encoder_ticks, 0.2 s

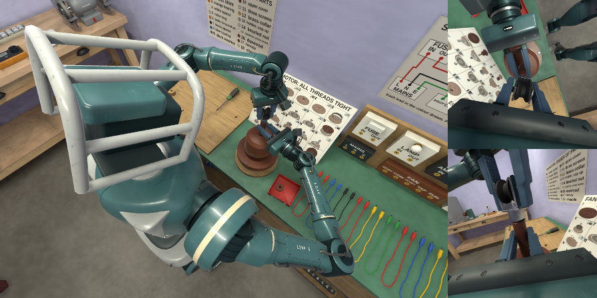R joints 45 50 -62 104 -25 34 -95, 452 -42 263, 15 99 1, 99 -15 0, 22. L joints 99 5 -82 79 -83 101 -52, 452 -43 328, 0 0 -100, -80 60 0, 35. Torso joints 453. Base. Camera -10 -288 928, 36 37 -85, 67 -74 -3
2555,2619,1340,3232,1767,2435,972,22,3172,2104,1118,2942,1102,3192,1459,35,453,0,0,2048

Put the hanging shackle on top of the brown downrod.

2559,2619,1337,3231,1765,2434,977,10,3164,2102,1127,2942,1092,3198,1158,25,453,0,0,2048
